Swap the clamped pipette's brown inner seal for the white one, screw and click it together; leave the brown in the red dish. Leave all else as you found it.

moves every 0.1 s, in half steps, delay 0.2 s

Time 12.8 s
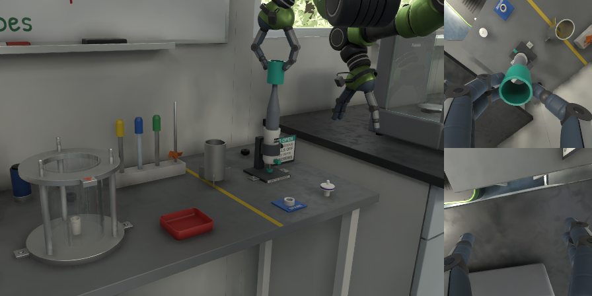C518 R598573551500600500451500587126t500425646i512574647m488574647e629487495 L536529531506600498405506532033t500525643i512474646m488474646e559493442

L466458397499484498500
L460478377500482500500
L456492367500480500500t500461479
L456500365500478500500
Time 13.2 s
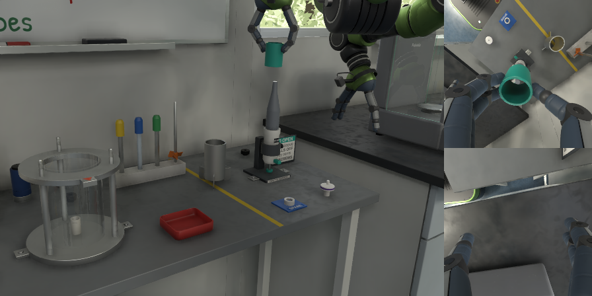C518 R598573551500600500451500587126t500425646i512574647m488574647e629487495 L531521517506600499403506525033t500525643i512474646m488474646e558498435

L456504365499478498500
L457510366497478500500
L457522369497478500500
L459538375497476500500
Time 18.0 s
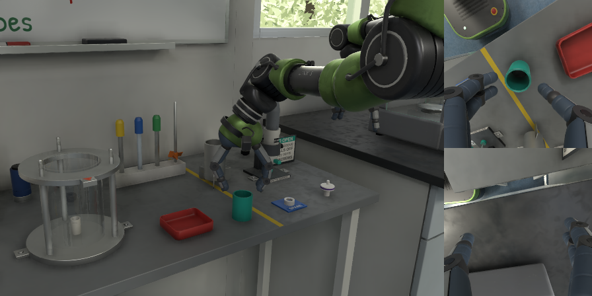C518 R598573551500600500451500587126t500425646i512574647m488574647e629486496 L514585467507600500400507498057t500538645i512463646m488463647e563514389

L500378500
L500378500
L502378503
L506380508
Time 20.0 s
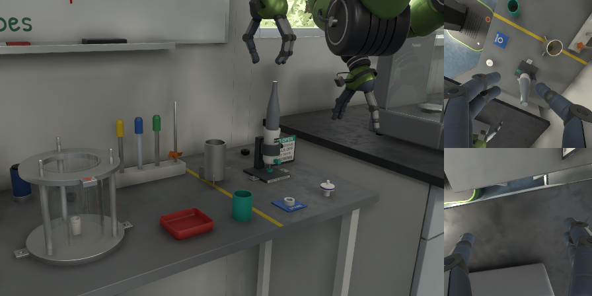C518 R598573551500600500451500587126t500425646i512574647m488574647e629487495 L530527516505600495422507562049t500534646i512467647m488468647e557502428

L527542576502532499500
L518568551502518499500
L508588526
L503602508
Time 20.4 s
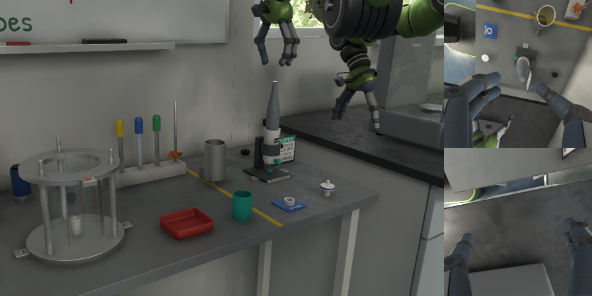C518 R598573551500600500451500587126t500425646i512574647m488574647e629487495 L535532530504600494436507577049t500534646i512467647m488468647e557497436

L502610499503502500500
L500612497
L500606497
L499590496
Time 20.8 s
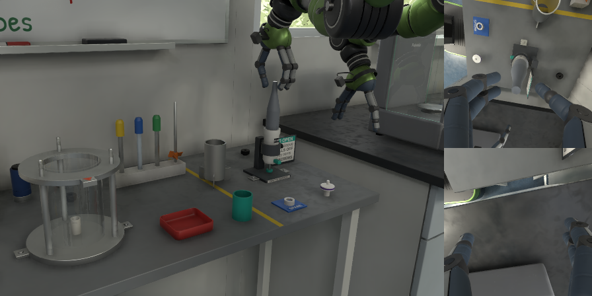C518 R598573551500600500451500587126t500425646i512574647m488574647e629487495 L536550531504600495438507578049t500534646i512467647m488468647e558498435

L499568496
L499542496
L500520497
hold
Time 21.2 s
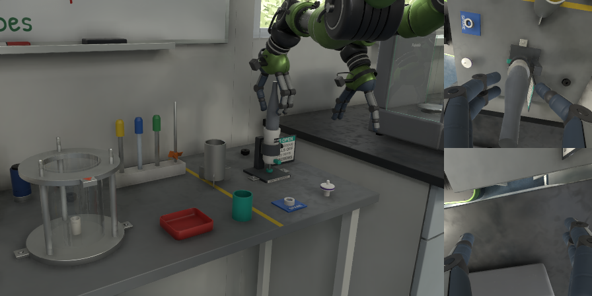C518 R598573551500600500451500587126t500425646i512574647m488574647e629487495 L536562531504600495438506578049t500534646i512467647m488468647e558498435

L500500497
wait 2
Lt500492500i500508500m500509500
Lt500488500i500512500m500512500
Lt500488500i500512500m500513500
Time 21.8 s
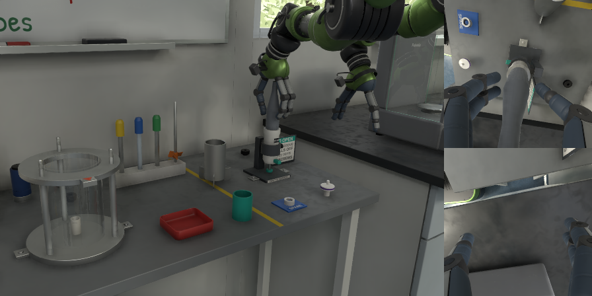C518 R598573551500600500451500587126t500425646i512574647m488574647e629487495 L536564531504600495438506578049t500534646i512467647m488468647e558498435

Lt500496499i500503499m500504499
Lt500483493i500512496m500514495
Lt500468483i500524490m500526488
Lt500459474i500533485m500535483
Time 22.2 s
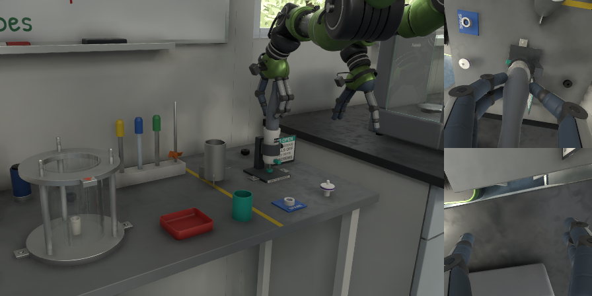C518 R598573551500600500451500587126t500425646i512574647m488574647e629487495 L536564531504600495438506578029t500524646i512477647m488477647e558498434

hold
L500496497500484500500t500462476m500535483
L500496497500458500500t500462477i500532485
L501496494500424500500
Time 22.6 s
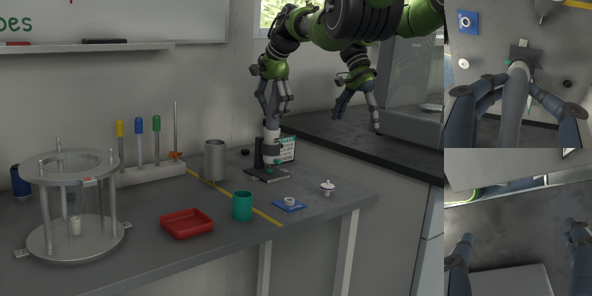C518 R597573551500600500451500587126t500425646i512574647m488574647e629487495 L536564531504600495437506578024t500520643i512479645m488479646e558498435

L501496494500392500500t500466481i500529487m500531486
L501496494499370498500t500462477i500532485m500534483
L499494496499358496500
L501494494500354493500
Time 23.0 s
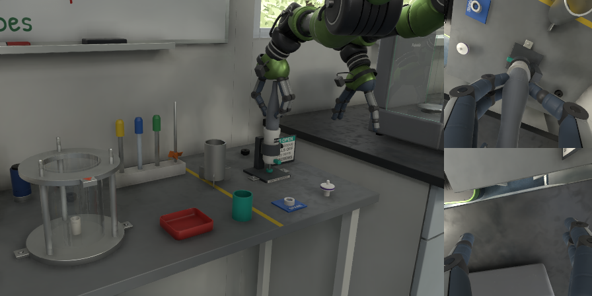C518 R597573551500600500451500587126t500425646i512574647m488574647e629487495 L536564531506600496415507552024t500520643i512480645m488479646e559496438

L501494494500352490500
L501494494504352488500
L501494494505352489500
L504494495506354491500
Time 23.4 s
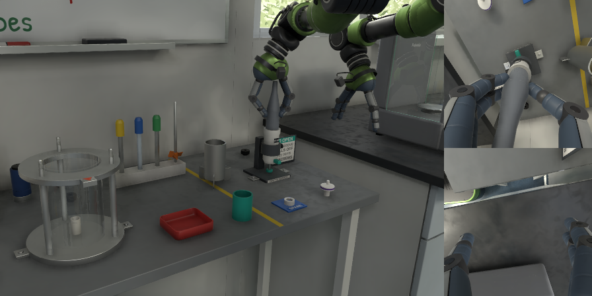C518 R597573551500600500451500587126t500425646i512574647m488574647e629487495 L536564531510599503404511475024t500520643i512479646m488479646e558486449

L505494497505354494500
L506494498505354497500
L504494499503352498500t500464479i500533483m500535482
L506494501502352499500
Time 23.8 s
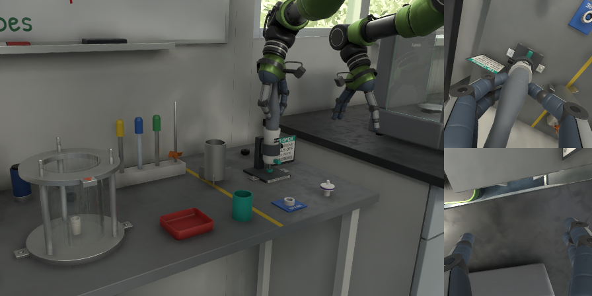C518 R598573551500600500451500587126t500425646i512574647m488574647e629487495 L536564530507599515453516413023t500519643i512479646m488479646e554478456

L504494502502352499500
L502494503502352499500
L502494503502352496500
L501492504501352494500
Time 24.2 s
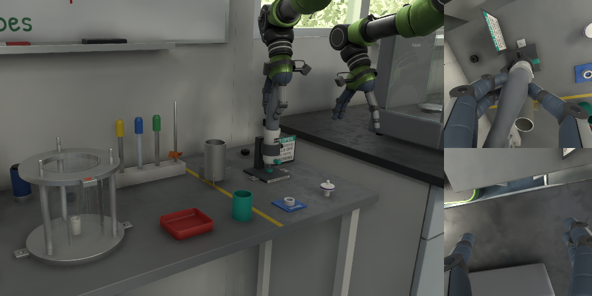C518 R598573551500600500451500587126t500425646i512574647m488574647e629487495 L537564530492599514542517411023t500519643i512479646m488478646e550475458

L499492506501354492500
L498492504500354490500
L495492503502352486500
L494492502505352487500
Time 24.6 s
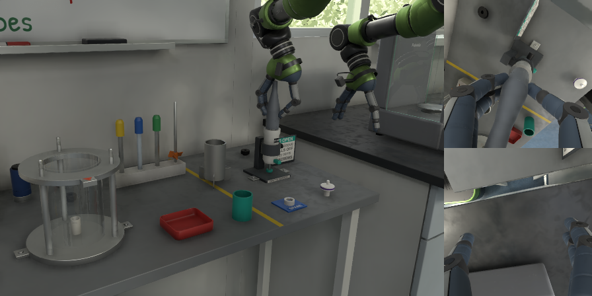C518 R598573551500600500451500587126t500425646i512574647m488574647e629487495 L537564531486599503594514470023t500519643i512479646m488479646e548481452

L496492501506352488500
L497492500507364493500
L497492500507386495500
L499492498505418497500
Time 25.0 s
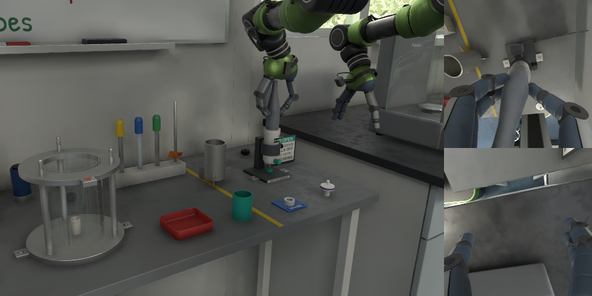C518 R598573551500600500451500587126t500425646i512574647m488574647e629487495 L537564531493600495587509549024t500520643i512479646m488479646e549492441

L499494498504452499500
hold
hold
hold
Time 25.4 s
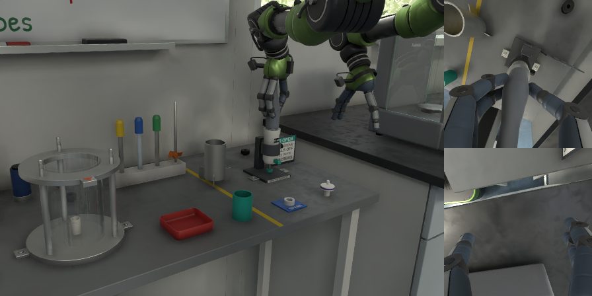C518 R597573551500600500451500587126t500425646i512574647m488574647e629487495 L536564532497600494558507581024t500520643i512479645m488479646e551496437

L500494497502500499500
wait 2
L499494496500502500500t500471486i500526489m500527488
L499494496500508500500t500490496i500509497m500510497
L499494496500530500500t500501500i500499500m500499500
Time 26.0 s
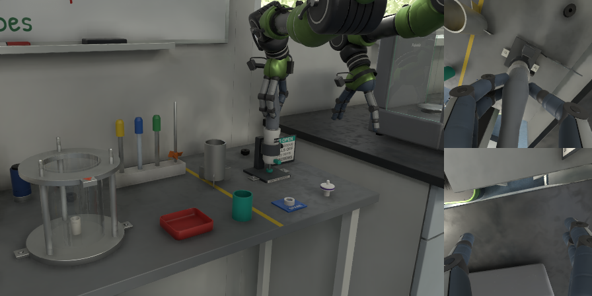C518 R597573551500600500451500587126t500425646i512574647m488574647e629487495 L536564532497600495555506583024t500520643i512479645m488479646e551496436

L500494497500556500500t500502500i500498500m500498500
L502496496500592503500t500502500i500497500m500497500
L502496496498618504500t500502500i500496500m500496500
L504498495497636507500t500505500i500494500m500494500
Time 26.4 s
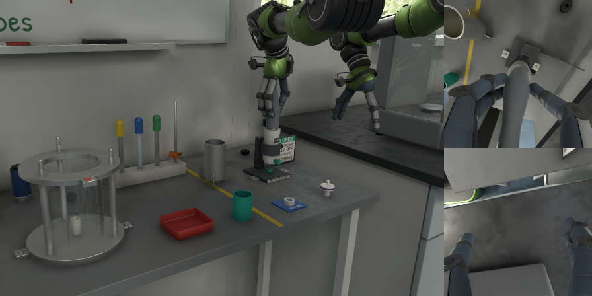C518 R598573551500600500451500587126t500425646i512574647m488574647e629487495 L536563531495600495570507571030t500524644i512477646m488477646e550493440

L504498495497644510500t500507501
L505498494498646511500
L504496492501646512500t500502501i500498501
L503496490503646508500
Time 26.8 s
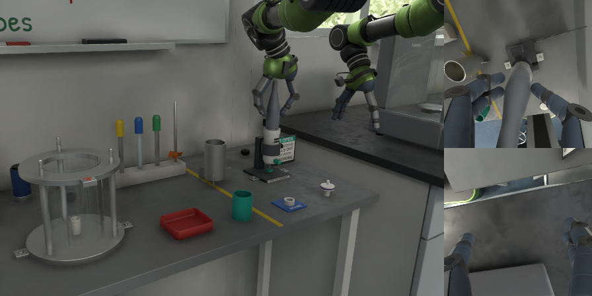C518 R598573551500600500451500587126t500425646i512574647m488574647e629487495 L536563531489599499598511514039t500528644i512473646m488472646e548486448

L500496490503646505500
L499496491502646503500
L499496491501644502500
L498496494498644501500
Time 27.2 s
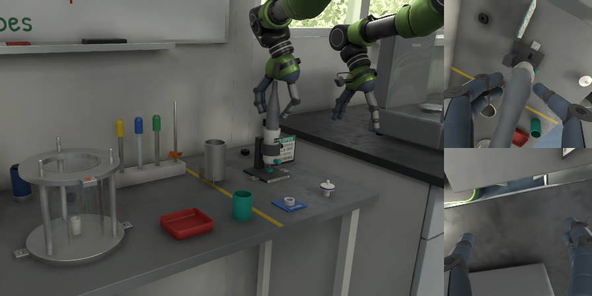C518 R598573551500600500451500587126t500425646i512574647m488574647e629487495 L536563531487599511576517437043t500531645i512470647m488471646e549478455

L500498493498646501500
L498496494498646501500
L497496492497646502500
L498496494493646505500
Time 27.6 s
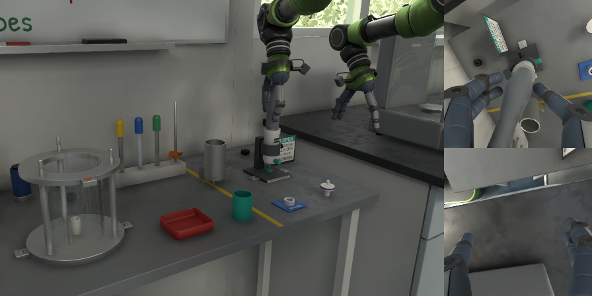C518 R598573551500600500451500587126t500425646i512574647m488574647e629487495 L536563531499598518506518402043t500530645i512470647m488471646e551475458

L499498496493646507500
L499498498492646510500
L499498498492646513500
L502498499496646515500
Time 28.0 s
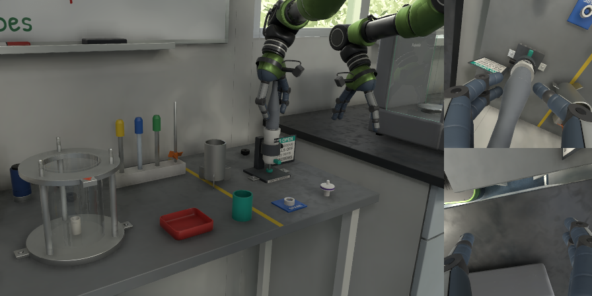C518 R598573551500600500451500587126t500425646i512574647m488574647e629487495 L536563531511599511431516429043t500530645i512470647m488471646e555480455

L500498497499646513500
L500498497501646509500
L499496496502640506500
L498496497502620503500
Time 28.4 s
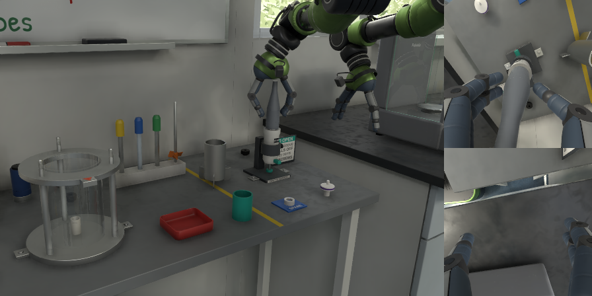C518 R598573551500600500451500587126t500425646i512574647m488574647e629487495 L536564531508600499401509514043t500530645i512470647m488471646e559492443

L499498498502594503500t500497500i500505500m500504500
L499498498503560500500t500489500i500512500m500511500
L499500498501532502500t500490498i500508498m500508499
L500498497500514500500t500499500i500503500m500502500
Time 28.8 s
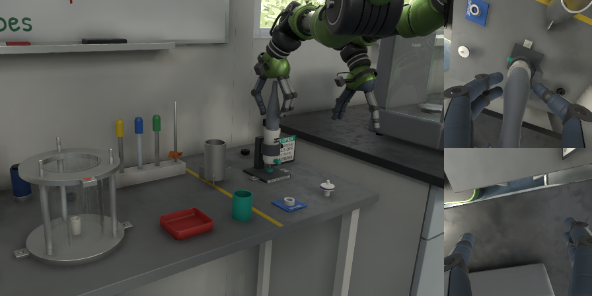C518 R598573551500600500451500587126t500425646i512574647m488574647e629487495 L536563531504600495430507571039t500529645i512473647m488472646e558498435

Lt500494498i500507498m500505498
Lt500477491i500520493m500519494
Lt500462479i500532486m500531487
Lt500460475i500535483m500534484
